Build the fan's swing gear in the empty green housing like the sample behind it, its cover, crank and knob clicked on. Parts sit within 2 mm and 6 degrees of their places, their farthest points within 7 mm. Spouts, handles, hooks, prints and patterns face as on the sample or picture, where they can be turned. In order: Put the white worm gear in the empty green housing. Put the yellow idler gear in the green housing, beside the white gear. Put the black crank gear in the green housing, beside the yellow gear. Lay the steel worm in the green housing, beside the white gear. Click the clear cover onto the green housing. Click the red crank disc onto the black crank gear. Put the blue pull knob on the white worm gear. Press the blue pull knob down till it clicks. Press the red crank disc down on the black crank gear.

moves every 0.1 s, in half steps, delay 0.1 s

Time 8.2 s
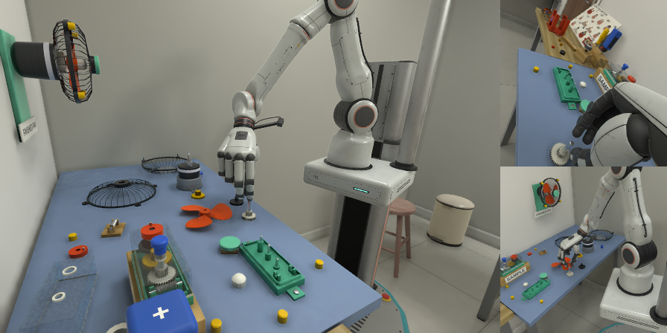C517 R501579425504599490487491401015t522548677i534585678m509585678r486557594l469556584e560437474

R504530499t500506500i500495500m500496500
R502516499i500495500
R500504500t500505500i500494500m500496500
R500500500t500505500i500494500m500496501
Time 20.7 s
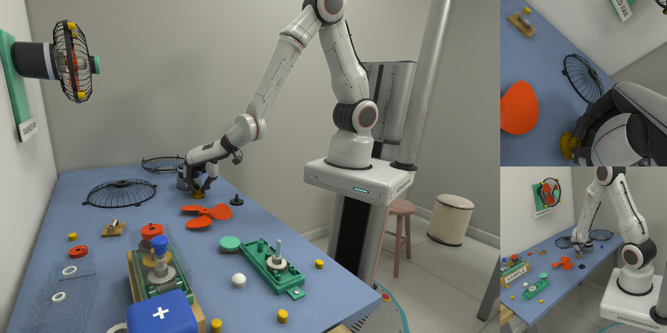C517 R458588460485595528401484502006t520551676i534582678m509575677r486557586l470557578e552442464

R502490499
R504480499r500501497l500501497
R510466492500498500500
R519456482500494500500r499502498
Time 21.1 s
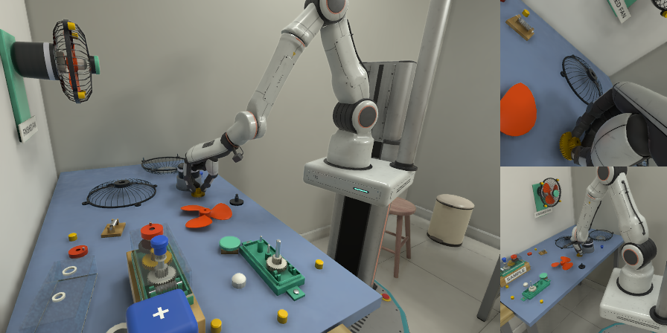C517 R459585460485595528401484502006t520551676i534582678m509575677r486558582l469558575e553441465

R535450463500490500500
R551452448499486498500
R561460436499484498500
R564470428500484500500
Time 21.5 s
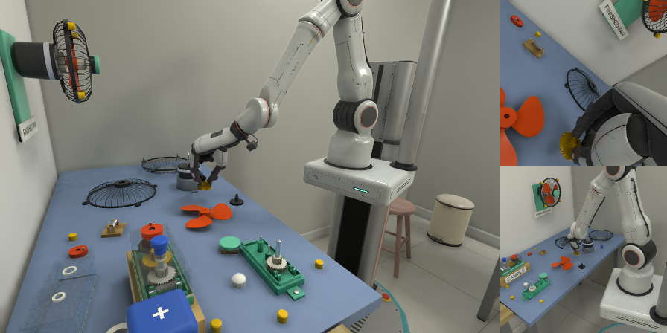C517 R469574449482595526402484493006t520551676i534582678m509575677r485560581l469559574e569435467

R567482423500484500500
R568488420499484498500
R564490422499484496500t503506499
R563492418499484496500
